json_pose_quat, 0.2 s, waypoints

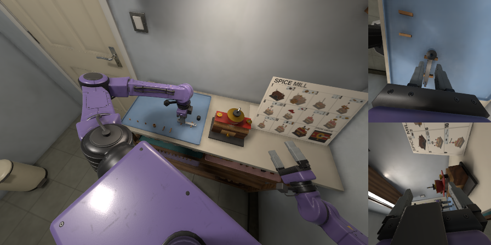R 490 -147 178, 67 74 0, 0 0 -100, 94. L 413 307 56, 0 0 -100, 92 40 0, 29. Base. Head 40 58. Camera 103 44 662, 41 34 -85, 64 -77 0
{"right": {"position": [0.490, -0.147, 0.178], "rotation": [0.660, -0.660, 0.255, -0.252], "gripper": 0.094}, "left": {"position": [0.413, 0.307, 0.056], "rotation": [0.001, 0.549, 0.836, -0.001], "gripper": 0.029}, "base": [0.000, 0.000, 0.000], "head": [0.696, 1.011]}

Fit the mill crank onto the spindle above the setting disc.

{"right": {"position": [0.490, -0.147, 0.179]}, "left": {"position": [0.413, 0.307, 0.030], "rotation": [-0.003, 0.553, 0.834, 0.000]}}
